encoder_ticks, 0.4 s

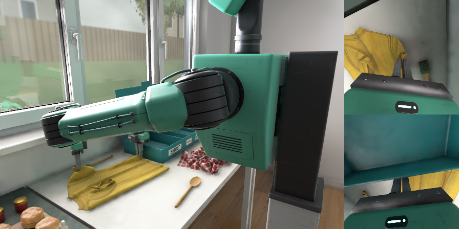R joints 79 29 -104 81 83 -70 -35, 642 -156 37, -1 0 -100, -100 0 1, 5. L joints 75 19 -89 57 82 -82 -80, 730 151 66, -6 1 -100, 88 -47 -6, 6. Torso joints 690. Base. Camera -158 708 543, 55 -80 -24, -83 -56 0
2950,2378,866,2973,2994,1250,1646,5,2903,2263,1033,2695,2980,1118,1141,6,690,0,0,2048

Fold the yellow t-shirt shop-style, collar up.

2951,2379,866,2975,2994,1250,1646,7,2904,2266,1034,2699,2980,1117,1142,7,690,0,0,2048
